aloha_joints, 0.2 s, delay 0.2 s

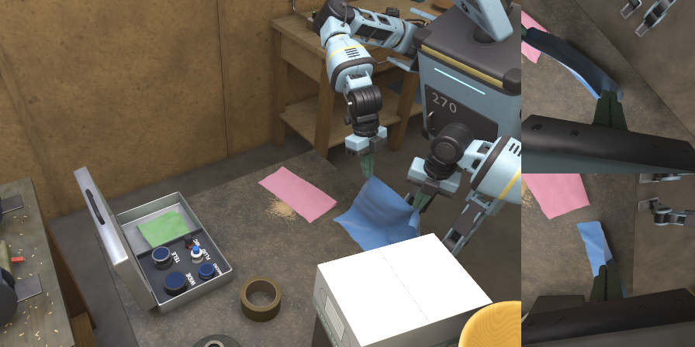R joints 135 15 -115 99 116 -55 158, 456 15 179, -3 25 -97, -100 -9 1, 2. L joints 107 49 -79 120 -89 89 -76, 427 175 181, 1 -14 -99, -55 83 -12, 1. Torso joints 437. Base. Camera 1155 638 930, -38 -66 -65, -87 50 0
[1.863, 0.850, -1.386, 2.089, -1.545, 1.557, -1.325, 0.01, 2.358, 0.261, -2.009, 1.730, 2.018, -0.966, 2.751, 0.02, 0.437, 0.000, 0.000, 0.000]

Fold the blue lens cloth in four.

[1.858, 0.850, -1.388, 2.097, -1.549, 1.553, -1.305, 0.02, 2.359, 0.263, -2.011, 1.741, 2.012, -0.961, 2.761, 0.03, 0.437, 0.000, 0.000, 0.000]
